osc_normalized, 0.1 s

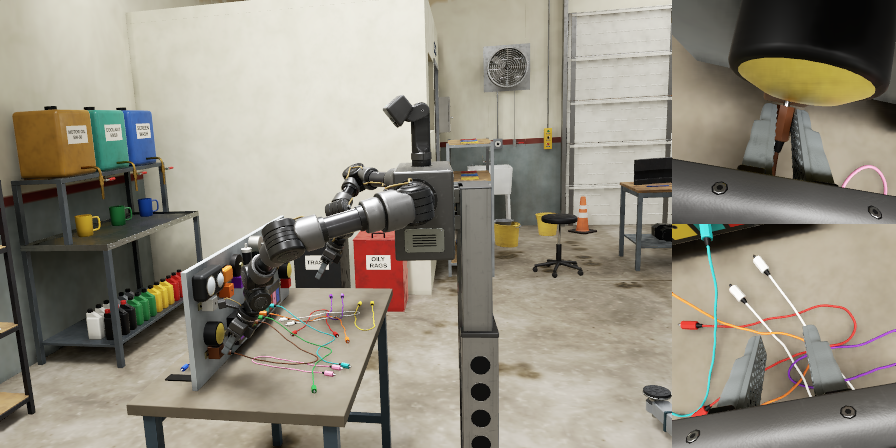R 468 -319 985, 50 -1 -87, 0 -100 0, 33. L 668 225 893, 54 -3 -84, -5 -100 0, 14. Base. Camera 23 1906 1584, 16 -97 -17, -99 -15 -5

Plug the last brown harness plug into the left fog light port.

[0.000, 0.000, 0.000, 0.000, 0.000, 0.000, 0.41, 0.000, 0.000, 0.000, 0.000, 0.000, 0.000, 0.47, 0.000, 0.000, 0.000]
